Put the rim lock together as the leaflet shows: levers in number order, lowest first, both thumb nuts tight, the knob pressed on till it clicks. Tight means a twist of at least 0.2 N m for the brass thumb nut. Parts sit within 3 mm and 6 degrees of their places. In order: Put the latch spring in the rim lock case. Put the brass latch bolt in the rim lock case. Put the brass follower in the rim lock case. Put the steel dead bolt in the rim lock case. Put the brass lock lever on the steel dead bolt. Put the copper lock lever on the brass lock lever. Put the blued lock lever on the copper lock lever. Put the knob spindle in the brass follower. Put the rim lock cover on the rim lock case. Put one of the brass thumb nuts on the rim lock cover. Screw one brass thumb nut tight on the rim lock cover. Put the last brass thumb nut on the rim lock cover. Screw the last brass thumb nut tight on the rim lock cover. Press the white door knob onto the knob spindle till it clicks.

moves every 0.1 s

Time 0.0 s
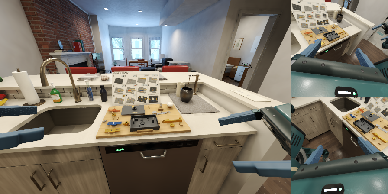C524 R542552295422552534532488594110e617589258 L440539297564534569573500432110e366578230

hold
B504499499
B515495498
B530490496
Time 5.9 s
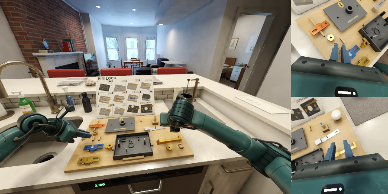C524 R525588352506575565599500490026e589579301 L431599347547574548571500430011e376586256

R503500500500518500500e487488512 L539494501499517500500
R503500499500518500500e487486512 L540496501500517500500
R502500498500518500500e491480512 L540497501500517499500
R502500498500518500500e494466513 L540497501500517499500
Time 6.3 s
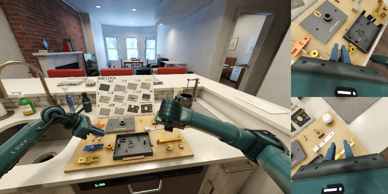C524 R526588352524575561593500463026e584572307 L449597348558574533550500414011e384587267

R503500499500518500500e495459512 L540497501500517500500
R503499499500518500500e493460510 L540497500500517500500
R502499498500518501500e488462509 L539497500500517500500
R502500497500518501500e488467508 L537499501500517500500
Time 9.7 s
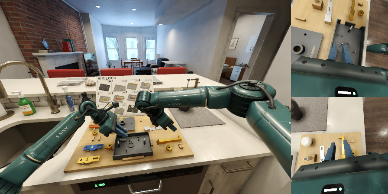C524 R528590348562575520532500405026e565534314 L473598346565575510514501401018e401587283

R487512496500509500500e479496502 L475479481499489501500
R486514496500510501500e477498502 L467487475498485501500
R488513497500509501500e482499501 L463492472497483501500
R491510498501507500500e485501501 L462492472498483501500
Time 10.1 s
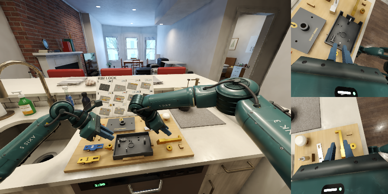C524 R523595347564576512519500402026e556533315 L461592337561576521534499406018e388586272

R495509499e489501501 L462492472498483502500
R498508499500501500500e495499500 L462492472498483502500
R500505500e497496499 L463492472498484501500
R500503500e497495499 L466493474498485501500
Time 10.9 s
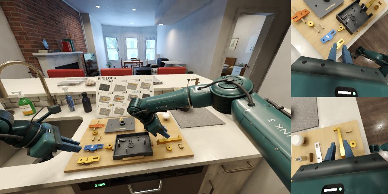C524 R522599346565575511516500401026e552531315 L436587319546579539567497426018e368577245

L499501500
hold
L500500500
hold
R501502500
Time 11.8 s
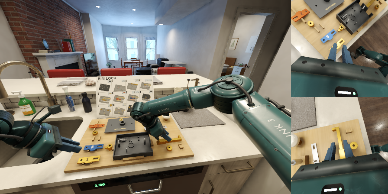C524 R525604346564576510517499401026e553531315 L436587319546580539567497426018e368577244

R506514500
R503511500
R501505500
hold
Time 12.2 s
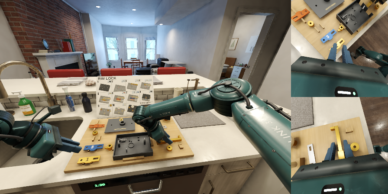C524 R526608346564576510517499401026e554534315 L436587319546580539567497426018e368577244

hold
R500500500500500500474
hold
hold
hold
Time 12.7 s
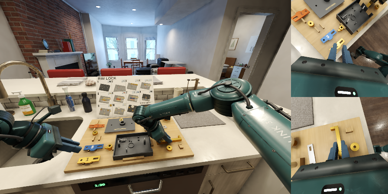C524 R526608346564576510517499401012e554534315 L436587319546580539567497426018e368577244

hold
hold
R500494500
R500483500
R500473500
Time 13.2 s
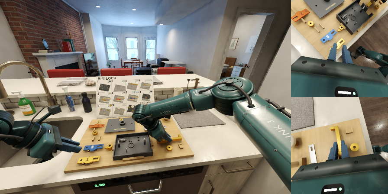C524 R526607346564576510517499401011e554532314 L436587319546580539567497426018e368577244

R499468500500499500500
R498471501500495500500
R496480502500489499500
R494488503500484499500
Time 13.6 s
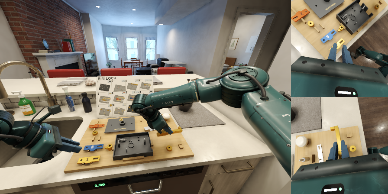C524 R525594347563576516525499403011e556525313 L436587319546580539567497426018e368577244

R493493504500482500500
R493496504500482500500
R493497504500482500500
R492498503500482500500
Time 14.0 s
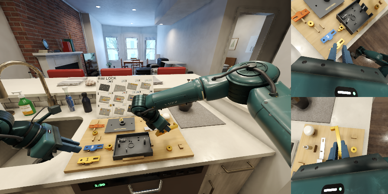C524 R522592349556576532551499414011e559522311 L436587319546580539567497426018e368577244

R492499503500482500500
R492499504501482500500
R492499503501482500500
R492500503500482500500
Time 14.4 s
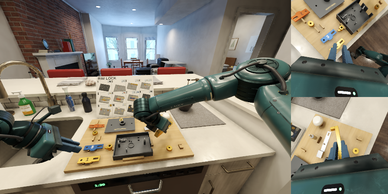C524 R519592350547576546570500429011e562520310 L436587319546580539567497426018e368577244

R492500503500482500500e508495496
R492499503500482500500
R491499502500482500500
R491499502500482500500
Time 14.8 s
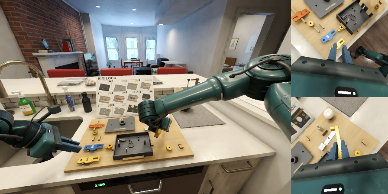C524 R515591351530576557589500454011e566519309 L436587319546580539567497426018e368577244

R491499502501482500500
R492499502501482500500
R492499502500482500500
R491499502500482500500
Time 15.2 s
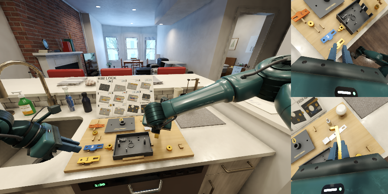C524 R511591352513576564598500480011e572519307 L436587319546580539567497426018e368577244

R491499501500482500500e512500496
R491500501500482500500e512499495
R491499501501482500500e514500495
R491499501501482500500e514503496
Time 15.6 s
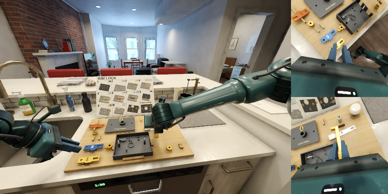C524 R507591352495575565600500507011e578519305 L436587319546580539567497426018e368577244

R492499500500482500500e513504496
R492500500500482500500e513503495
R491500500500482500500e512501495
R491499500500482500500
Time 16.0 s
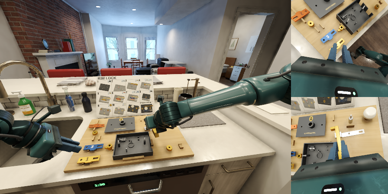C524 R503591353477575562594500535011e583520303 L436587319546580539567497426018e368577244

R492499500500482500500
R492500499500482500500
R492500499500482500500
R492500499500481500500e504499497
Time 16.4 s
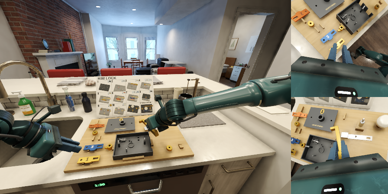C524 R499591352461576553581500559011e588522302 L436587319546580539567497426018e368577244

R492500498500481500500e504500498
R492499499500482500500e506508500
R492499498500482500500e507512501
R493500498500482500500
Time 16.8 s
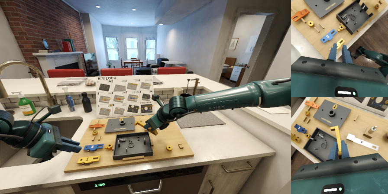C524 R496592352448576540561501579011e590524302 L436587319546580539567497426018e368577244

R493499498500482500500
R492499498501481500500
R493500498501481500500
R494501498500481500500
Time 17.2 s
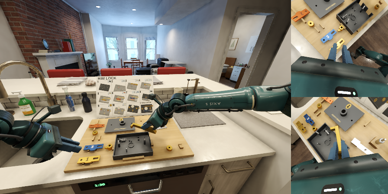C524 R493591351439575524538501593011e591531304 L436587319546580539567497426018e368577244

R494500498500481500500
R493501497500482500500
R493502497500482500500
R494503497500481500500
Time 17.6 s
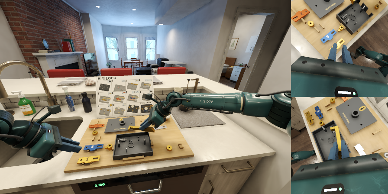C524 R490592350435575506511501599011e589540307 L436587319546580539567497426018e368577244

R494505498500482501500
R495509498501485501500
R497515498501490500500
R499516499500494500500
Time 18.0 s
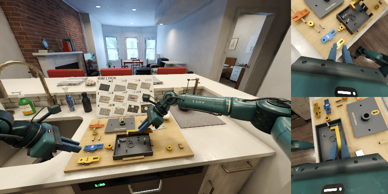C524 R488595349434575492489501599011e584546310 L436587319546580539567497426018e368577244

R500513500
R500509500
R500505500
R500503500
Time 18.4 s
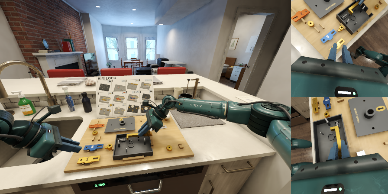C524 R487601349434575490486501599011e584549310 L436587319546580539567497426018e368577244

R500501500
hold
hold
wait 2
R500503500501500499500
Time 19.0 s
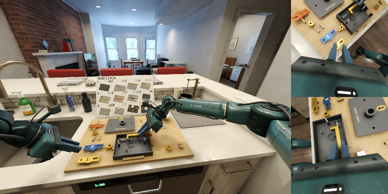C524 R487601349434575490486501599011e583549310 L436587319546580539567497426018e368577244

R500506500
R500507500
R500508500
R499508500
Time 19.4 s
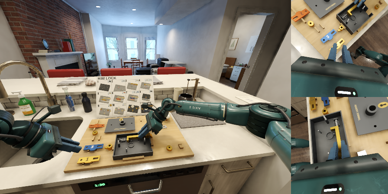C524 R487605349435575491486500599011e583550310 L436587319546580539567497426018e368577244

R499507500
hold
hold
hold
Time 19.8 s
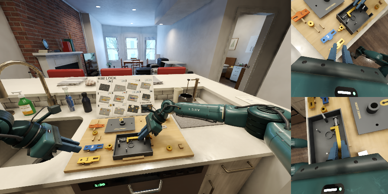C524 R487606349435575491486500599011e583551311 L436587319546580539567497426018e368577244

R500500500500500500510 L500500500500500500540
R500500500500500500507 L500500500500500500540
L500500500500500500540
L500500500500500500540
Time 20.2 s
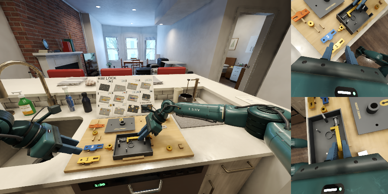C524 R487606349435575491486500599018e583551311 L436587319546580539567497426043e368577244

L500500500500500500540
L500500500500500500540
L500500500500500500540
L500500500500500500533
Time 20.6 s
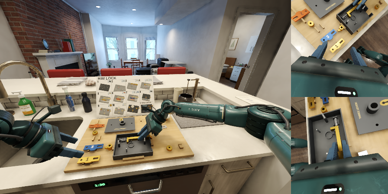C524 R487606349435575491486500599018e583551311 L436587319546580539567497426079e368577244

hold
hold
hold
hold
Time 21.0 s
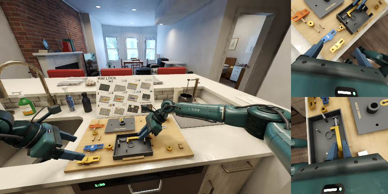C524 R487606349435575491486500599018e583551311 L436587319546580539567497426098e368577244

R500494500e501494500 L499500500500498500500
R500484500e501488499 L499500501499494500500e501502501
R494477497500501500500 L499500501499489501500
R482476492500502500500 L498500501499486501500
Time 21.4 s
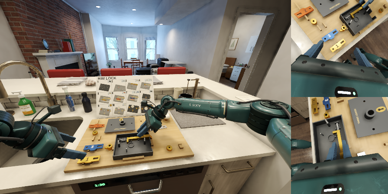C524 R485599348435575491487500599018e583547310 L435587319541580543576497435098e368577245

R468479487500502501500 L497500501498484501500
R459487483500503501500 L497501501498483501500
R454491480500503501500 L498500501498483502500
R454492480501503501500 L498500501498482502500
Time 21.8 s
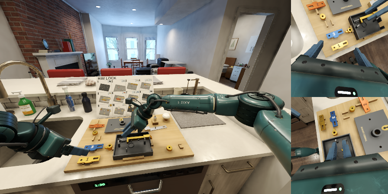C524 R467593341434575494491500600018e574542313 L434587319527583550590497456098e369577247

R461496482500503501500e471486505 L498500501498482501500
R472502488 L497501500498482501500
R484507493500501501500 L497501500498483502500
R494510497 L498500501498485502500
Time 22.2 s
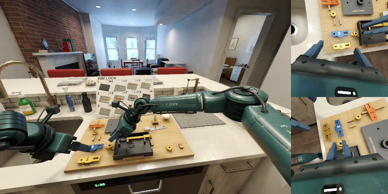C524 R457595336433574496494500600018e564538315 L433587320511584552598498481098e372578254

R499508499 L499500500498487501500
R500505501 L499501500499489501500
R500503500 L499500500499493501500e500495506
R500502500 L499500500499497500500
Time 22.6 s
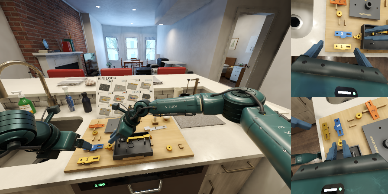C524 R456597336433574496494500600018e563540315 L432588320503585552600500495098e374578258

L499500500500499500500
hold
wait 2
R500500500500501499510
hold
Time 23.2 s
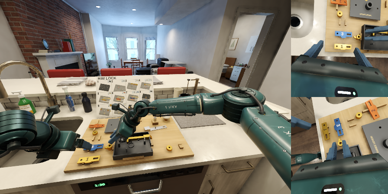C524 R456597336433574496494500600020e563539315 L432588320503585552600499495098e373577258

hold
hold
R498503500
R495509500
